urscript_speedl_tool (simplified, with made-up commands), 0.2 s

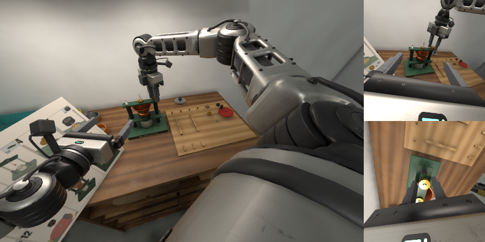R -127 319 489, 0 100 0, 69 0 -73, 36. L -208 260 260, 10 17 98, 99 0 -10, 106. Base. Head -44 44. Camera 501, 0 69 72, 100 0 0

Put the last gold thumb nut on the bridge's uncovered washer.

right: speedl(in_tool([-0.001, 0.002, 0.001, 0.00, 0.01, -1.86]), a=5)
right: rq_move(171)
left: speedl(in_tool([0.000, 0.000, 0.000, 0.00, 0.00, 0.00]), a=5)
left: rq_move(10)
set_base([0.000, 0.000, 0.00])
set_head([0.00, 0.00])
